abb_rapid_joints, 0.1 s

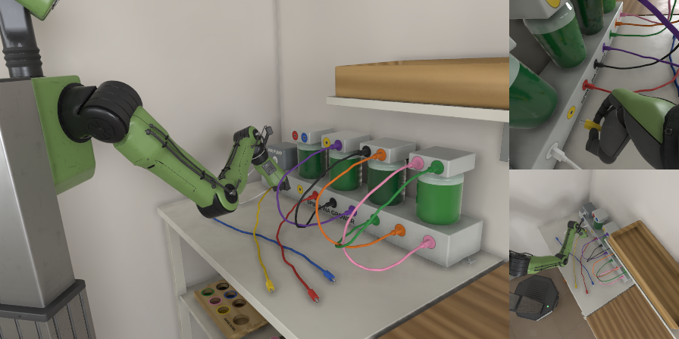R joints 29 25 86 -98 137, 603 -421 81, 71 0 -71, -51 -69 -51, 2, tips 18 34 106, 19 57 107, 7 46 63, -10 44 55. Torso joints 736. Base. Camera -635 -637 508, 93 23 -28, 22 -97 -6
MoveAbsJ [29.2,25.5,86.3,-97.9,137.1], vmax, fine, tool0;
g_MoveTo 1.9;
Set_thumb [17.7,34.4,106.0];
Set_index [18.7,57.0,107.3];
Set_middle [6.7,45.6,62.6];
Set_ring [-9.9,43.6,55.2];
Set_torso [735.8];
Set_base [0.0,0.0,0.0];

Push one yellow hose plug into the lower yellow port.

MoveAbsJ [32.9,24.6,75.0,-96.2,141.2], vmax, fine, tool0;
g_MoveTo 0.0;
Set_thumb [21.9,58.4,89.9];
Set_index [23.8,35.4,90.9];
Set_middle [6.8,45.6,62.7];
Set_ring [-9.9,43.7,55.2];
